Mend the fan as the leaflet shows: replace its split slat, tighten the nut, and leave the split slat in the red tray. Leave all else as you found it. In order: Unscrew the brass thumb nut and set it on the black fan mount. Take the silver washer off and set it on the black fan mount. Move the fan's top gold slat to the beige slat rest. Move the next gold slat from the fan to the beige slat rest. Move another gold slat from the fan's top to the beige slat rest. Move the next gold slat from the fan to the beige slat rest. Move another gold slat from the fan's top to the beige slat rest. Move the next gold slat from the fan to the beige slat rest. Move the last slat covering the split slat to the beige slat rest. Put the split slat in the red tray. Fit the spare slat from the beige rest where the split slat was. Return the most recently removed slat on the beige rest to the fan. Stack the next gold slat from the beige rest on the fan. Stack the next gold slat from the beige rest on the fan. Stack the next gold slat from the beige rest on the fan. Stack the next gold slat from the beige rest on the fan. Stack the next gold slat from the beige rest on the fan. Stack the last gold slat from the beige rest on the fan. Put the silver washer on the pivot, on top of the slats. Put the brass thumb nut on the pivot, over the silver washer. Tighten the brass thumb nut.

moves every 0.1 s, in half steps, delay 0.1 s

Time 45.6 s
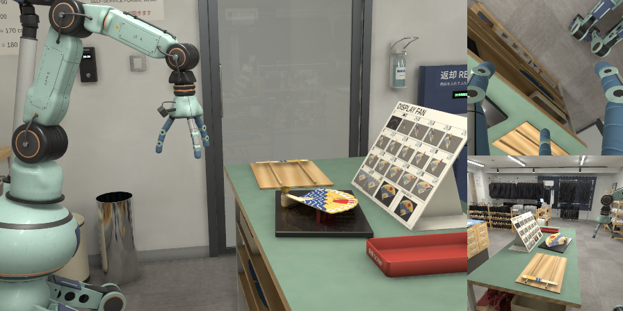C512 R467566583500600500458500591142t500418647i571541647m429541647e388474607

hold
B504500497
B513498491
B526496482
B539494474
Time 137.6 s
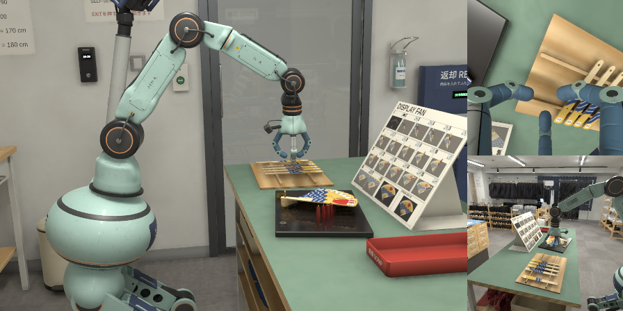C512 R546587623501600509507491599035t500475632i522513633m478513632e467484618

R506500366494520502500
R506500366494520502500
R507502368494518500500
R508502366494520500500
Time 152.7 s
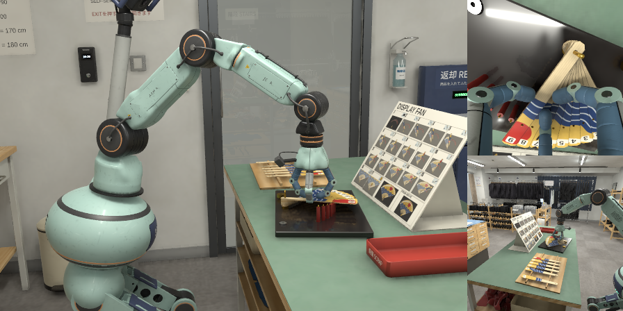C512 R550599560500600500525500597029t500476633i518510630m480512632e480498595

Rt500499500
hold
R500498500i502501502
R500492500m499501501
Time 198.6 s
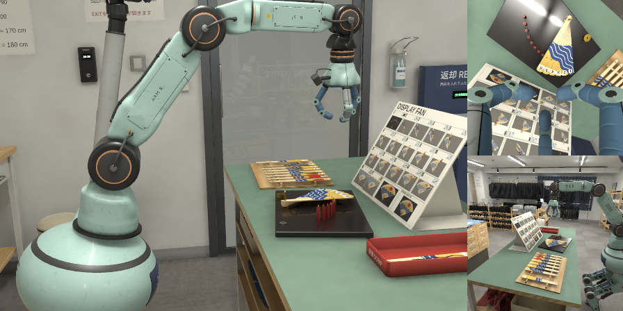C512 R567545567499600509488491599034t500475633i521513633m478513633e483486543

R458474617507500502500
R459472619507500502500
R460472616507500502500
R463474611506500500500
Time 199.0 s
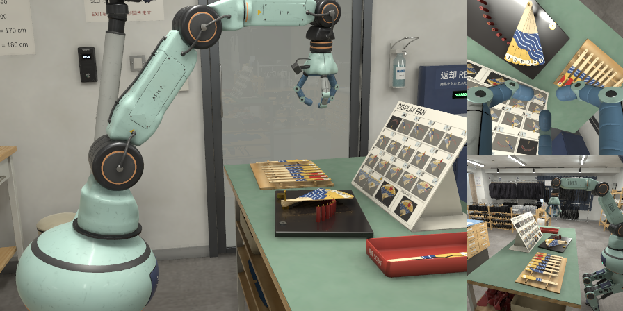C512 R558539593498599513488487598034t500475633i521513633m478513633e479485551

R463476605506500500500
R470482583507500502500
R481486557
R491492530
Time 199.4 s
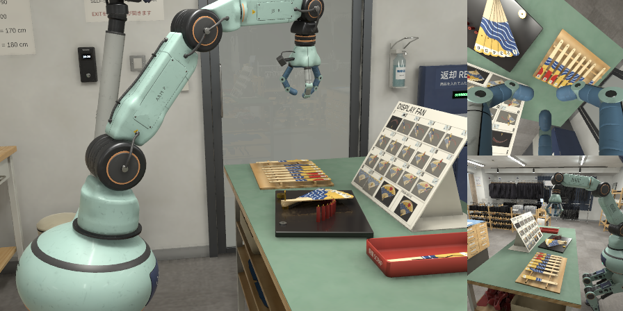C512 R551534614498599516488484598034t500475633i521513633m478513633e479486558

R497498511
hold
hold
hold
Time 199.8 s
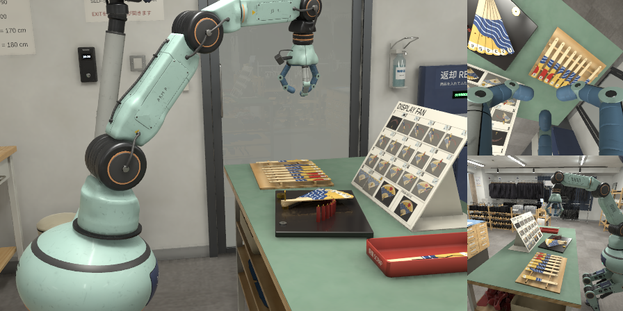C512 R550534616498599517488483598034t500475633i521513633m478513633e479487560

B500503500
B500506500
B500510500
B499514499
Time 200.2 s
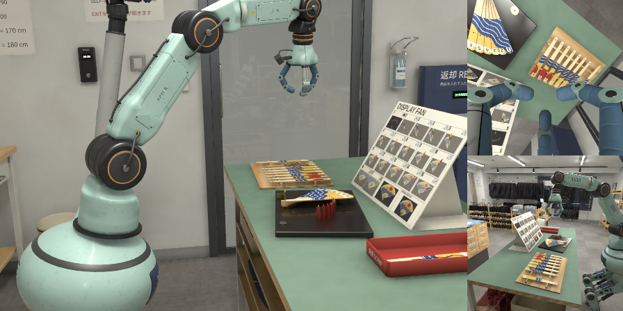C512 R550534618498599517488483598034t500475633i521513633m478513633e479487561

B499518499
B499521499
B499525499
B499527499
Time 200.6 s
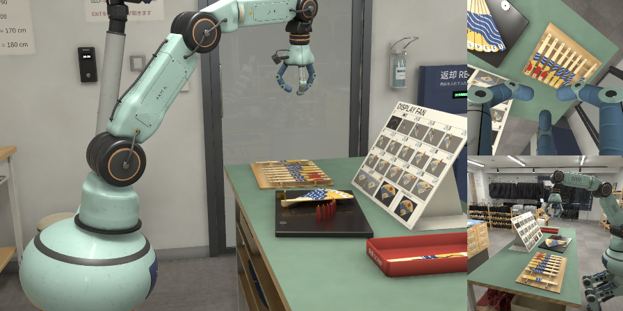C512 R549534626498599517489483598034t500475633i521513633m478513633e477487568

B499529499
B499532499
B499535499
B499536499
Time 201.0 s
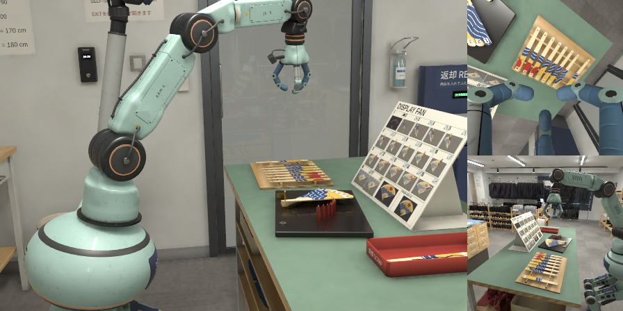C512 R546534640498599517489483598034t500475633i521513633m478513633e474487584

B499537498
B499537498
B499538499
B499538499
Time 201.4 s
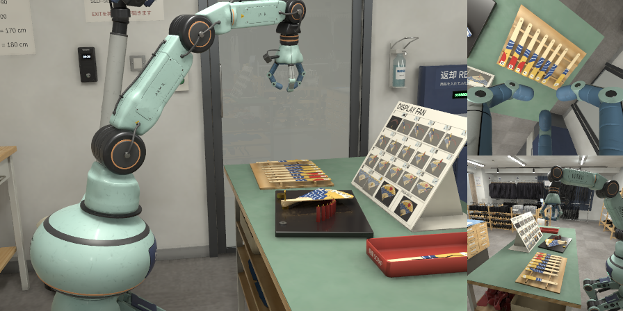C512 R544534656498599517489483598034t500475633i521513633m478513633e472487600

B499539499
B499538498
B498536498
B498535499
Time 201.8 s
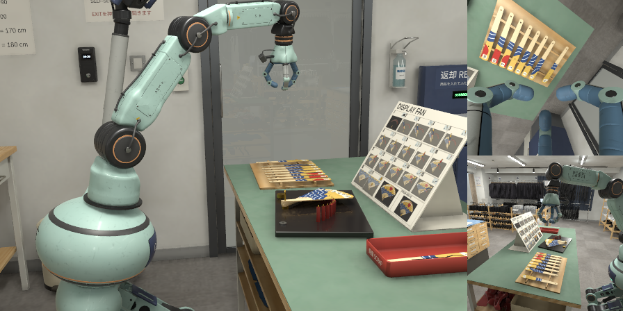C512 R541534670498599517490483598034t500475633i521513633m478513633e470487613

B499532499
B499530499
B499528499
B499525499
